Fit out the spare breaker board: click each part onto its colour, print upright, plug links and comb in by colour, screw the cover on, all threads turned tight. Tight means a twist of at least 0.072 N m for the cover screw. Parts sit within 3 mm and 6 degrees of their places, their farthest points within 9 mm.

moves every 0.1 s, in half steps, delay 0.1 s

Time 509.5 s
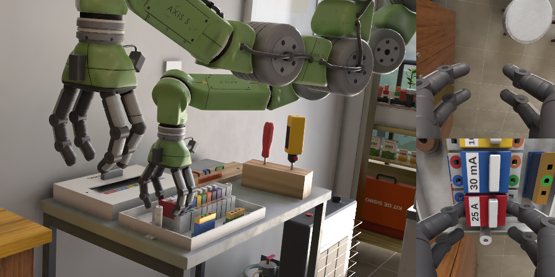C512 R484600545500600498582499443041t520472646i518529647m482537647r482463646e558525565 L466545430500600500586500450039t518528646i518473646m482473646r482528647e523509474

Rt500509497i500487497
Rt499503500i500496500
Rt499499501i500501501
Rt500498500i500502500m500502500r500498500
R506498500t500498500i500502500m500503500r500497500
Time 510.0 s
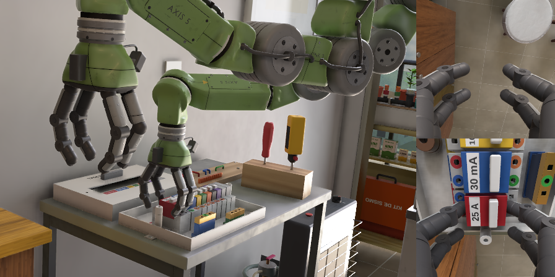C512 R484600545500600498582499443044t520471647i518530648m482537647r482463646e559525566 L466545430500600500586500450039t518528646i518473646m482473646r482528647e523509474

Rt500497500i500502500m500504500r500496500
Rt500494500i500505500m500505500r500495500
Rt499493500i500507499m500502500r500498500
Rt499495500i500505499m500499500r500500501
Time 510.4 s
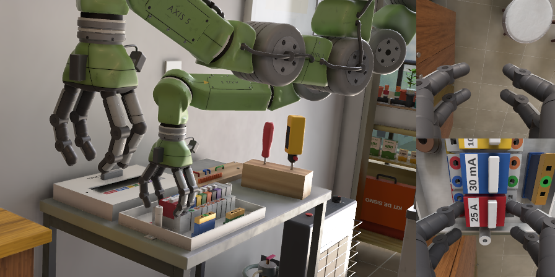C512 R484600545500600498582499443053t520465646i518534648m482541647r482458646e559526566 L466545430500600500586500450039t518528646i518473646m482473646r482528647e523509474

Rm500497499r500503500
Rm500496499r500504500
R503496500t500496500i500504500m500501500r500499500
R503484500t500490500i500509500m500508500r500493500
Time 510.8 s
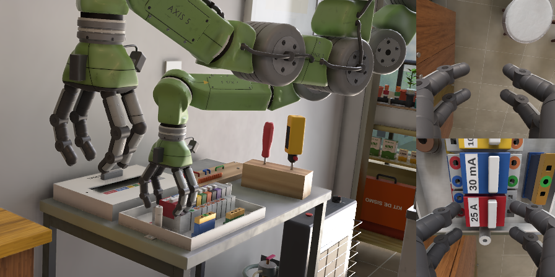C512 R484600545500600498582499443059t519463647i518538647m482538646r482461646e559526566 L466545430500600500586500450039t518528646i518473646m482473646r482528647e523509474

R503468503500498500500t500485500i500515500m500514500r500487500
R508456517500492500500t500483500i500518500m500517500r500483500
R515452538500484500500t500482500i500519500m500518500r500481500
R523464562500472500500t500481500i500519499m500519500r500481500
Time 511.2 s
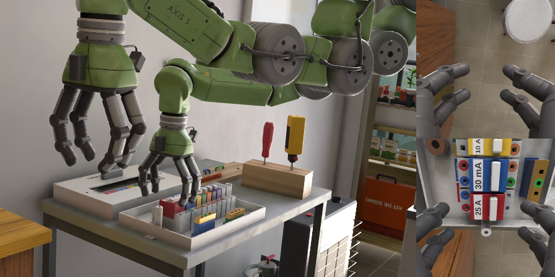C512 R485591549500600498585499448096t519444647i518556647m482556647r482444647e561525568 L466545430500600500586500450039t518528646i518473646m482473646r482528647e523509474

R529480581500462500500t500488500r500486500
R532494592501456499500t500492500
R533500600501454499500i500503500
R534504601501454499500t500499500
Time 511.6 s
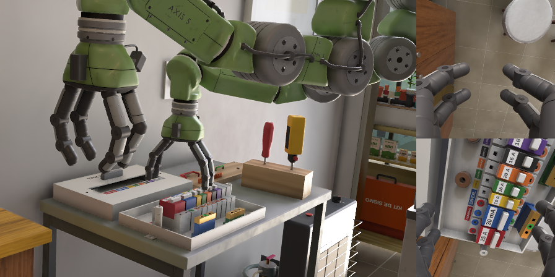C512 R491589568500600498597499476123t519430647i518569646m482569647r482430647e568528576 L466545430500600500586500450039t518528646i518473646m482473646r482528647e523509474

R534504601501454499500
R534504601503452500500
R534504601503452500500
R534504601500452500500
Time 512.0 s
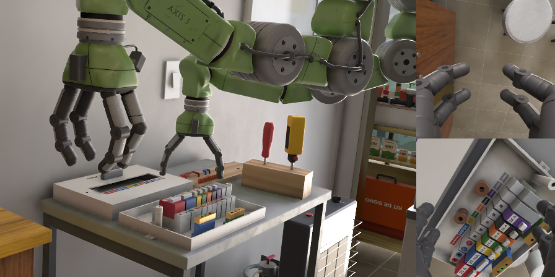C512 R498590590500600499599500511124t519430647i518570647m482569647r482430647e575529584 L466545430500600500586500450039t518528646i518473646m482473646r482528647e523509474

R534504601500452500500
R534506601503452500500
R534504601503452500500
R534504601501452501500
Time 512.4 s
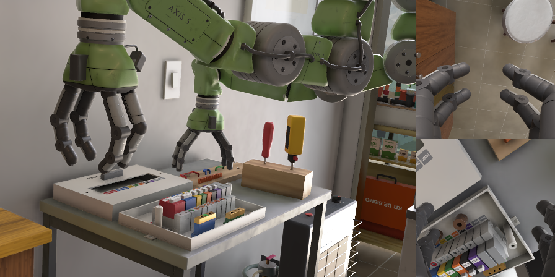C512 R504591612501600499589500545124t519430647i518570647m482569647r482430647e579528591 L466545430500600500586500450039t518528646i518473646m482473646r482528647e523509474

R533504600501452501500
R534510595501454499500
R530516591501458499500
R524530575501466501500
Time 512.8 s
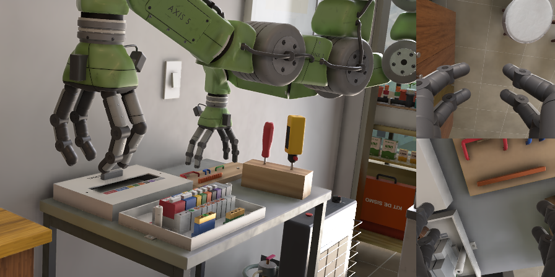C512 R511594632501600499570500572124t519430647i518570647m482569647r482430647e580527598 L466545430500600500586500450039t518528646i518473646m482473646r482528647e523509474

R520540555501474501500
R512538532501484501500
R506530513
R503518503
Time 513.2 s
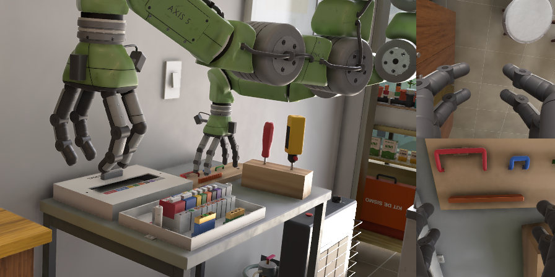C512 R513602640500600499560501580124t519430647i518570647m482569647r482430647e579529602 L466545430500600500586500450039t518528646i518473646m482473646r482528647e523509474

hold
hold
hold
R503500500500498500500
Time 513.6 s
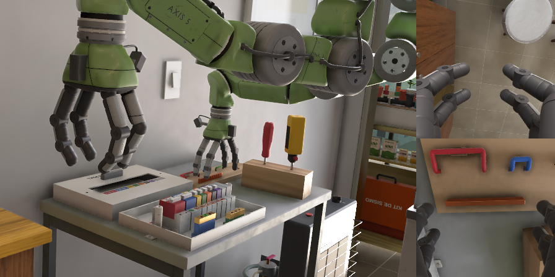C512 R513603640500600500560500580124t519430647i518570647m482569647r482430647e579529602 L466545430500600500586500450039t518528646i518473646m482473646r482528647e523509474

hold
R503498500500500500500
hold
R503500500
R503512500
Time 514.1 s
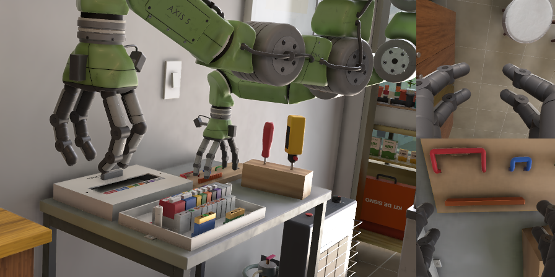C512 R513603640500600500559500581124t519430647i518570647m482569647r482430647e579529602 L466545430500600500586500450039t518528646i518473646m482473646r482528647e523509474

R503522500
R503526500
R503524500
R503514500
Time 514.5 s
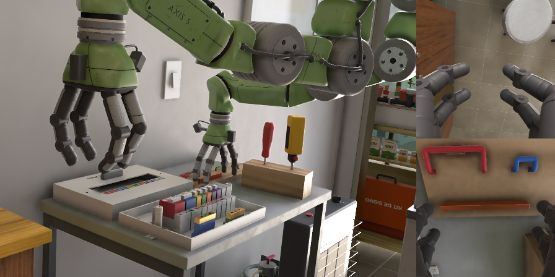C512 R513608640500600500559500580124t519430647i518570647m482569647r482430647e579530602 L466545430500600500586500450039t518528646i518473646m482473646r482528647e523509474

R503504500
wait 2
Rt500506500i500495500m500494500r500505500
Rt500512500i500489500m500489500r500511500
Rt500512500i500488500m500488500r500511500
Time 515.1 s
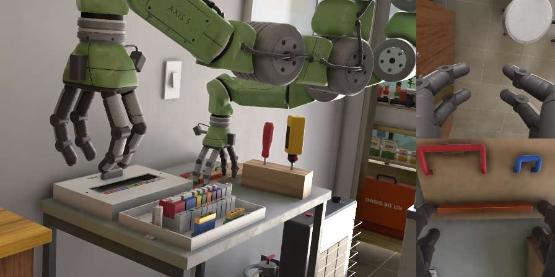C512 R513609640500600500559500580118t519433647i518567647m482566647r482433647e579531602 L466545430500600500586500450039t518528646i518473646m482473646r482528647e523509474

Rt500508500i500489500m500489500r500511500
Rt500497501i500497501m500498501r500501501
Rt500503502i500488503m500492502r500508502
Rt500511503i500480503m500484502r500515502
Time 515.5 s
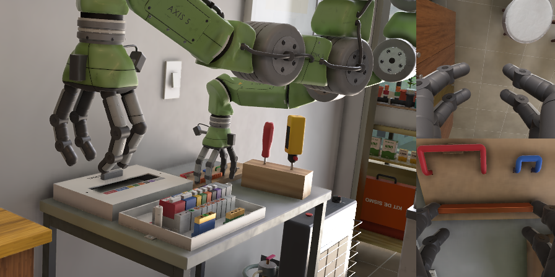C512 R513609640500600500559500580108t519437647i518561647m482556647r482442647e579531602 L466545430500600500586500450039t518528646i518473646m482473646r482528647e523509474

Rt500515502i500480502m500481501r500519501
Rt500518501i500476500m500482499r500518499
Rt500521500i500474499m500487498r500514498
Ri500473499
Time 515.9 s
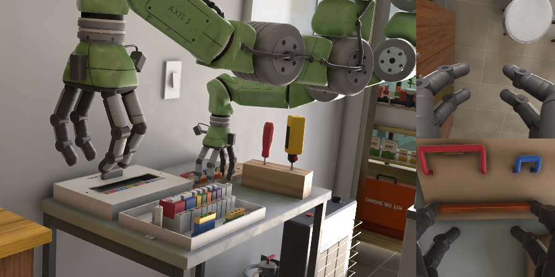C512 R513608640500600500559500580105t519439648i518559647m482537648r482462648e579531602 L466545430500600500586500450039t518528646i518473646m482473646r482528647e523509474

Rt500514500i500479500m500502499r500498499
Rt500510500i500482500m500509500r500490500
R503490500t500507501i500486501m500514501r500485501
R503474500t500506501i500489501m500513500r500487500
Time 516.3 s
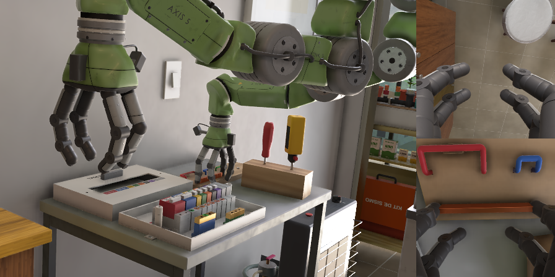C512 R513609640500600500559500580105t519439646i518560646m482537647r482461647e579530602 L466545430500600500586500450039t518528646i518473646m482473646r482528647e523509474

R501460489t500505501i500490501m500510500r500490500
R502454469i500492501m500507499r500493499
R502454445t500505501m500505500
R502462424t500504501i500493501r500496500
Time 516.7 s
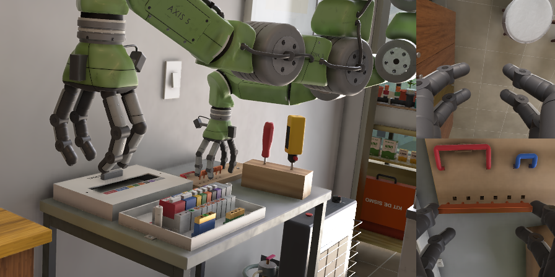C512 R513600636500600500559500580106t519438646i518560646m482549647r482449647e581529598 L466545430500600500586500450039t518528646i518473646m482473646r482528647e523509474

R501466408t500506501i500491501m500500501r500499500
R500468401t500511501i500485501m500493500r500507500
R502468397t500516501i500477501m500485499r500515500
R502468397t500520501i500472500m500481498r500520499
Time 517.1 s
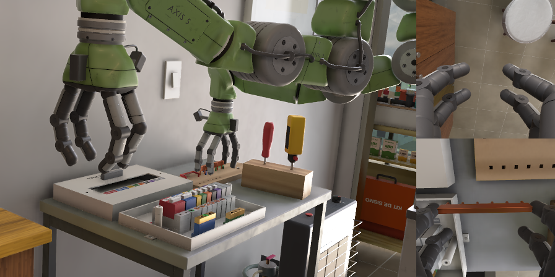C512 R513593616500600500559500580105t519439646i518560646m482548647r482450647e587530589 L466545430500600500586500450039t518528646i518473646m482473646r482528647e523509474

R502468397t500519501m500486499r500514499
R500468395t500514501i500478501m500499500r500502500
R500468395t500510501i500483501m500508501r500492501
R500466395t500508501i500486501m500512501r500488501
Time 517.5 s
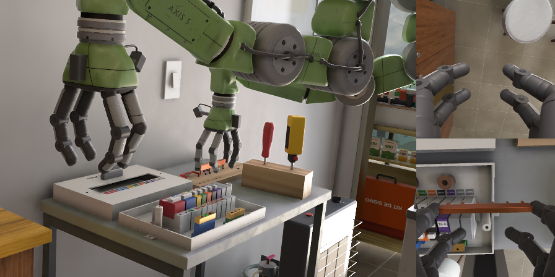C512 R512586594500600500559500580105t519439646i518560646m482534646r482464647e589529583 L466545430500600500586500450039t518528646i518473646m482473646r482528647e523509474

R500470398t500507501i500489501m500511500r500488500
R502476400t500506501i500490501m500509500r500491500
R501494408t500505501i500491501m500507500r500493499
R502518424i500492501m500505500r500495499
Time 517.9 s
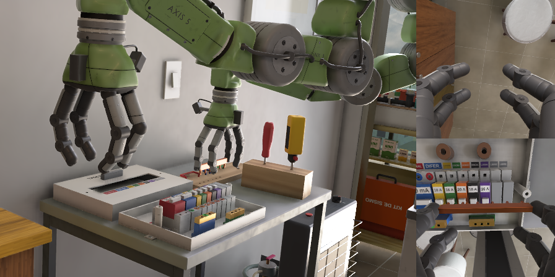C512 R512581572500600500559500581106t519438646i518560646m482547647r482451647e589528577 L466545430500600500586500450039t518528646i518473646m482473646r482528647e523509474

R502542448t500504501m500504500r500496500
R501556475i500493501r500497500
R502554493t500509501i500488501m500497500r500503500
R503542500t500514501i500482501m500490500r500511500
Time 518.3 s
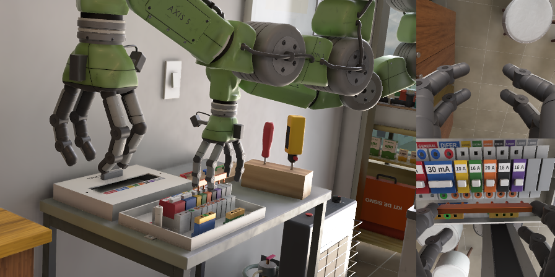C512 R512591562501600500559499580107t519438646i518560646m482551647r482447647e588532575 L466545430500600500586500450039t518528646i518473646m482473646r482528647e523509474

R503526500t500519501i500474501m500482499r500519500
R504512502t500519501i500472501m500483499r500518500
Rt500515501i500476501m500493499r500507500
R503498500t500511502i500481502m500504501r500496501
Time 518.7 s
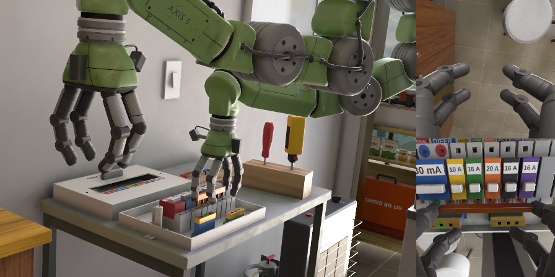C512 R512596562500600500559500581104t519440646i518560646m482534646r482464647e588534575 L466545430500600500586500450039t518528646i518473646m482473646r482528647e523509474

Rt500509501i500485501m500510501r500489500
Rt500507501i500488502m500512501r500488500
Rt500507501i500490501m500510500r500490499
Rt500506501i500491501m500508500r500492500
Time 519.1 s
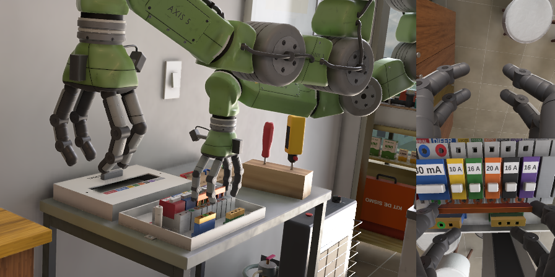C512 R512596562500600500559500581106t519439646i518560646m482544647r482455647e588534575 L466545430500600500586500450039t518528646i518473646m482473646r482528647e523509474

Rt500505501i500491501r500494500
Rt500504501i500492501m500504500r500495500
R503500500i500493501
R503504500t500509501i500488501m500497500r500503500
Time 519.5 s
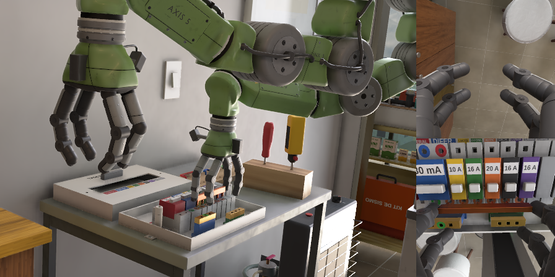C512 R512596562500600500559500581106t519438646i518560646m482550647r482448647e588534575 L466545430500600500586500450039t518528646i518473646m482473646r482528647e523509474

R501504501t500514501i500481501m500489499r500511500
R501504501t500519502i500473501m500481499r500519500
Rt500519502i500472501m500483499r500518500
R503504500t500515501i500476501m500494500r500507500
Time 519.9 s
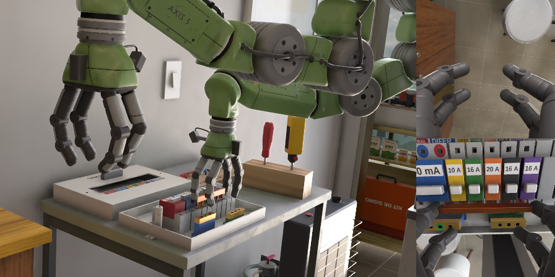C512 R512597562500600500559500580104t519439646i518560646m482538647r482459647e588534575 L466545430500600500586500450039t518528646i518473646m482473646r482528647e523509474

R503506500t500511501i500481501m500505500r500496500
R503508500t499509501i500485501m500511501r500489500
R503506500t500507501i500488501m500512500r500488500
R503504500t500506501i500490501m500510500r500490500
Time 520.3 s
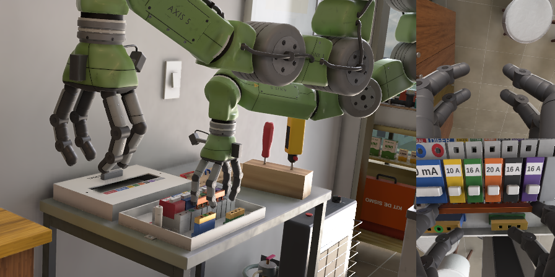C512 R512599562500600500559500581105t519438646i518560646m482540647r482458647e588535575 L466545430500600500586500450039t518528646i518473646m482473646r482528647e523509474

R503502500i500491501m500508500r500492500
Rt500505501i500492501m500506500
Rm500504500r500496499
Rt500504501i500493501m500503500r500497499
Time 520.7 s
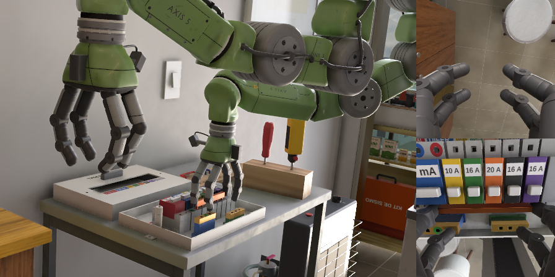C512 R512599562500600500559500581106t519438646i518560646m482550647r482449647e588535575 L466545430500600500586500450039t518528646i518473646m482473646r482528647e523509474

R503502500t500509501i500487502m500496500r500503500
R503508500t500514501i500481501m500489500r500511500
R504510502t500519501i500473501m500481499r500519500
R506512500t500519501i500472500m500483499r500517499
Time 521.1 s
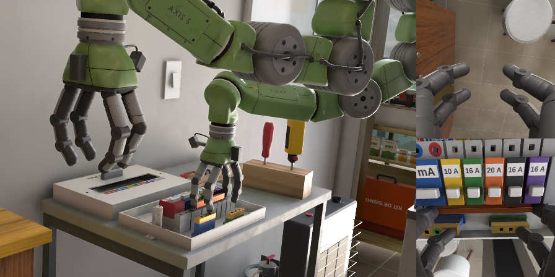C512 R512600562500600499559501581105t519439646i518560646m482542647r482454647e588535575 L466545430500600500586500450039t518528646i518473646m482473646r482528647e523509474

R507516502t500515501i500476501m500494500r500508500
R508522503t500511502i500480502m500505501r500500501
R510524505t500508501i500483502m500511501r500495501
Rt500506501i500486502m500512500
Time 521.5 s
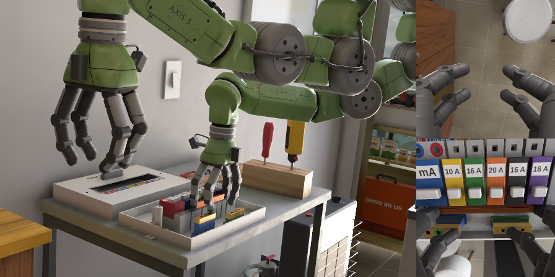C512 R512601562499600499560502580105t519440646i518561645m482538647r482456646e588535575 L466545429500600500586500450039t518528646i518473646m482473646r482528647e523509474

Rt500505501i500488502m500510500r500494501
Rt500505501i500490502m500508500r500493501
Rt500505501i500491502m500506500r500492501
R508520503t500503501i500496501m500501500r500496501
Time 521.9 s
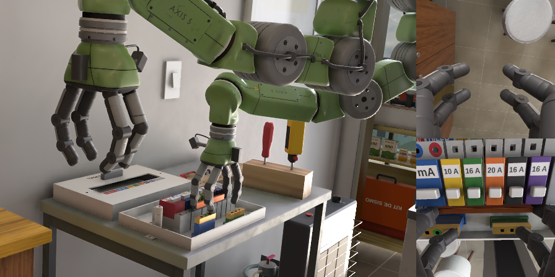C512 R512601562499600499560501580106t519438646i518560645m482549647r482455646e588535575 L466545430500600500586500450039t518528646i518473646m482473646r482528647e523509474

R507512502t500501500i500500501m500496500r500501500
R504506502t500499500i500501500m500497500r500499500
R504500502t500499500i500502500m500499500r500498500
R504498502t500498500i500502500m500502500r500497501
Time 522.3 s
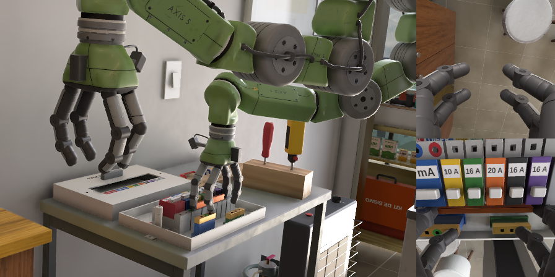C512 R512601562500600499559501580109t519437646i518562645m482547647r482455646e588535575 L466545430500600500586500450039t518528646i518473646m482473646r482528647e523509474

Rt500497500i500503500m500503500r500496501
R504498502t500496499i500507500m500513499r500485500
R504496502t500494500i500511501m500518500r500475499
R503496500t500494500m500519499r500470497
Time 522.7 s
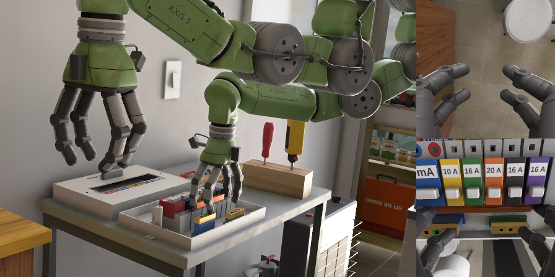C512 R512600562500600500559500581121t519433646i518570646m482557647r482442647e588535575 L466545430500600500586500450039t518528646i518473646m482473646r482528647e523509474

R501496499t500497501r500486500
Ri500499500r500498500
R503498500t500501501i500497501
Rt500501500i500496500r500504501
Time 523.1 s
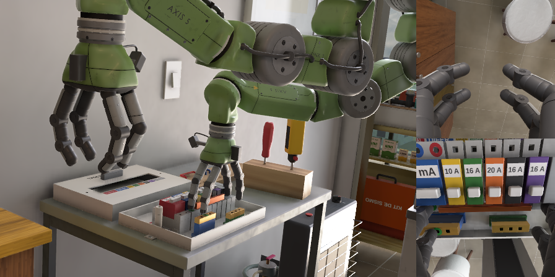C512 R512600562500600500559500580126t519429647i518573646m482569647r482429646e588535575 L466545430500600500586500450039t518528646i518473646m482473646r482528647e523509474

Ri500497500
hold
R503490500t500505500i500496500m500494500r500506500
R503474500t500510500i500491500m500489500r500512500
R501458504499502501500t500511500i500488500m500488500r500512500
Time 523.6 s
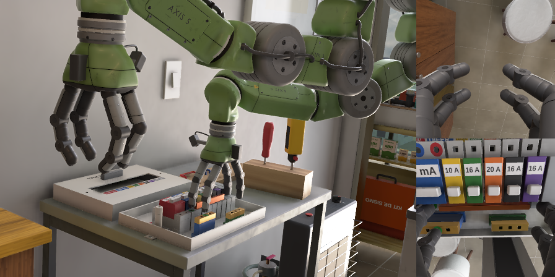C512 R512597562500600500559500580116t519435647i518566647m482564647r482436647e588534575 L466545430500600500586500450039t518528646i518473646m482473646r482528647e523509474

R502442511499504501500t500509500i500489500m500488500r500512500
R506440527500512500500t500506500i500489500m500488500r500512500
R504444550501520499500t500505500i500488500m500488500r500512500
R504462571501530499500t500505500i500489500m500488500r500512500
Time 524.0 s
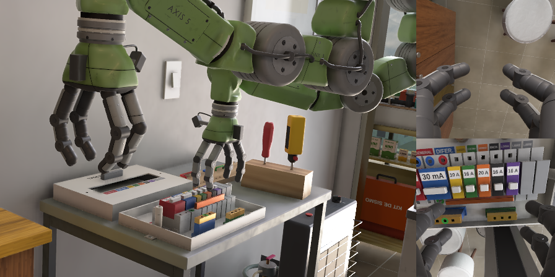C512 R512586568499600499566501575091t519445647i518552647m482549647r482450647e589531577 L466545430500600500586500450039t518528646i518473646m482473646r482528647e523509474

R503482591500538500500t500507500i500489500m500488500r500512500
R505502602500542500500t500508500i500488500m500488500r500512500
R507510607501544499500t500509500i500488500m500488500r500512500
R505512608501546499500t500509500i500488500m500488500r500512500e493498528
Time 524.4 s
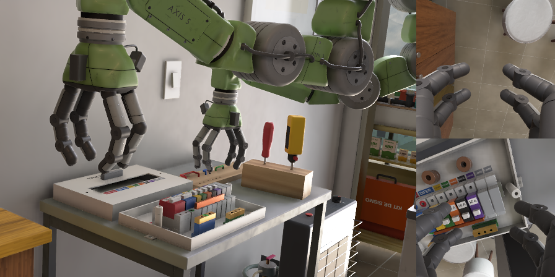C512 R513584589500600499585501552069t519454647i518539647m482536647r482464647e589531582 L466545430500600500586500450039t518528646i518473646m482473646r482528647e523509474

R505512608501546499500t500509500i500488500m500488500r500512500
R505512608501544501500t500510500i500488500m500488500r500512500
R505512608501544501500t500512500i500487500m500489500r500511500
R505510608503546500500t500512500i500489500m500495500r500505500
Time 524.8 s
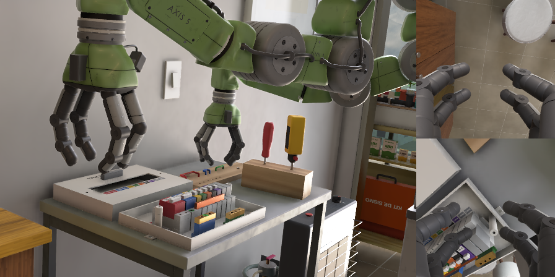C512 R513587612499600499598501521043t519466647i518525647m482522647r482477647e587531589 L466545430500600500586500450039t518528646i518473646m482473646r482528647e523509474

R505512608503546500500t500512500i500494500m500496500r500504500
R505512608503544500500t500512500i500496500m500498500r500502500
R507512607500544500500t500503499i500493498m500492498r500508498
R505510608500546500500t500502500i500499500m500499500r500501500
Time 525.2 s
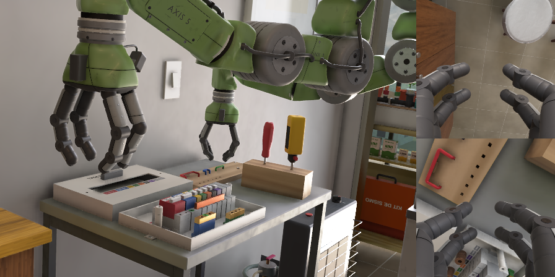C512 R514590635500600499599500487022t519479647i518518647m482518647r482482647e582530599 L466545430500600500586500450039t518528646i518473646m482473646r482528647e523509474

R505512608503546500500t500502499i500498499m500498499r500502499
R505514605503544500500t500508499i500493498m500493498r500507498
R504516601503542500500t500502500i500502500m500502500r500498500
R503522591501538501500t500501500i500499500m500498500r500502500
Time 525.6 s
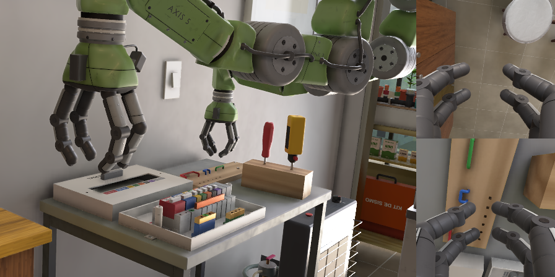C512 R514593658500600499590499455013t519484646i518513645m482513645r482487645e575527611 L466545430500600500586500450039t518528646i518473646m482473646r482528647e523509474

R506534575501532501500i500505502m500505502r500495502
R504540553501522501500i500503501r500497501
R501536526503510500500m500503501
R501526507
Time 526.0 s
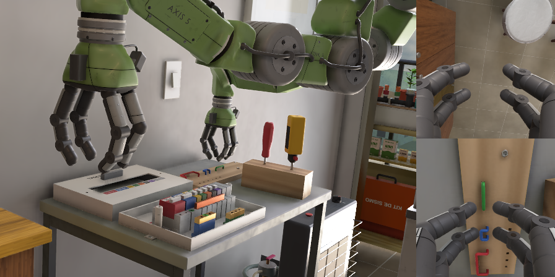C512 R514601670501600499580499441019t519482646i518517647m482517647r482483647e571524620 L466545430500600500586500450039t518528646i518473646m482473646r482528647e523509473

R501512499501500501500i500501500
hold
hold
hold
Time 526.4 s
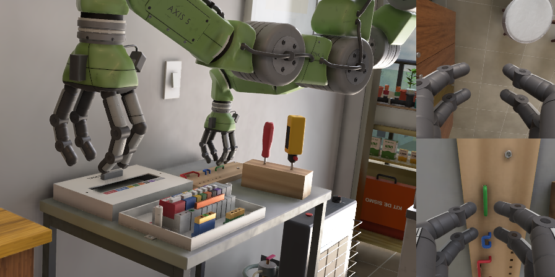C512 R514603670500600500580500441020t519482646i518518647m482518647r482482647e571525620 L466545430500600500586500450039t518528646i518473646m482473646r482528647e523509473

hold
R503510500
R503520500
R504524499500502500500
R504522499
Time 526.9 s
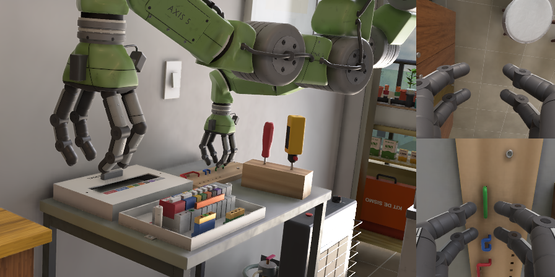C512 R514606670500600500580500441020t519482646i518518647m482518647r482482647e571525620 L466545430500600500586500450039t518528646i518473646m482473646r482528647e523509474

R503512500
hold
hold
hold
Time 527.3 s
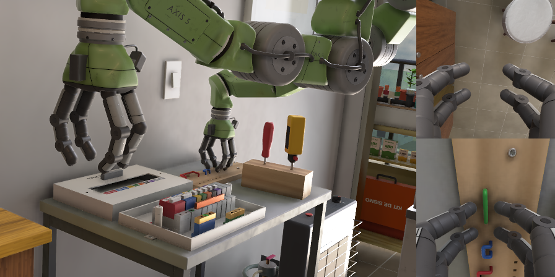C512 R514608670500600500580500440020t519482646i518518647m482518647r482482647e570525621 L466545430500600500586500450039t518528646i518473646m482473646r482528647e523509474

Rt500504501i500495500m500494500r500505500
hold
Rt500504500i500495500r500505500
Rt500506500i500495500m500494500r500505500
Rt500506500i500495500m500494500r500505500
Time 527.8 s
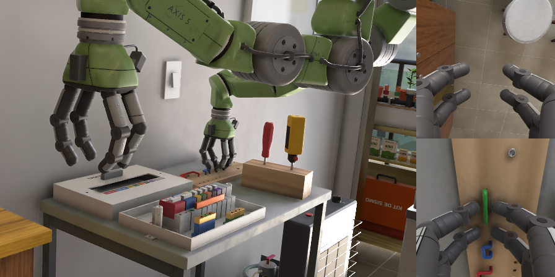C512 R514608670500600500580500440011t519486647i518513647m482512647r482487647e570525621 L466545430500600500586500450039t518528646i518473646m482473646r482528647e523509474

Ri500495500m500494500r500505500
Rt500505500i500494500m500494500r500505500
Rt500501500i500499500r500505500
Rt500504498i500494497m500495497r500504498
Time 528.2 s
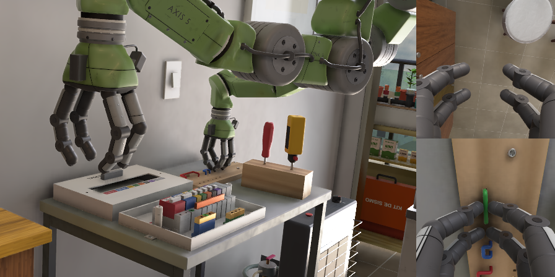C512 R514608670500600500580500440003t519491647i518510648m482506647r482492647e570525621 L466545430500600500586500450039t518528646i518473646m482473646r482528647e523509474

Rt500509495i500487493m500488493r500511494
Rt500514493i500480490m500482489r500518490
Rt500514493i500480490m500481490r500518490
hold
